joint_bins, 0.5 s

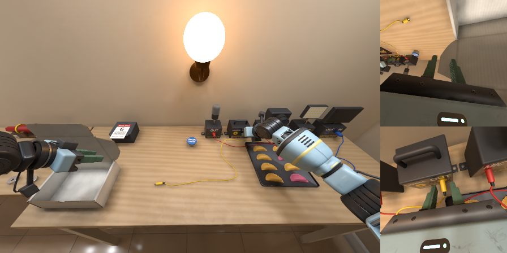R joints 71 41 -54 80 41 -60 35, 672 -322 874, 61 0 -79, 0 -100 0, 32. L joints 69 90 -53 134 76 -51 20, 429 329 1014, 53 -30 -79, 48 88 -1, 32. Torso joints 458. Base. Head 0 41. Camera 166 0 1383, 75 0 -66, 0 -100 0

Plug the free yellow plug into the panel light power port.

128 147 135 181 139 101 132 73 128 128 128 128 128 128 128 74 128 128 128 128 128 128
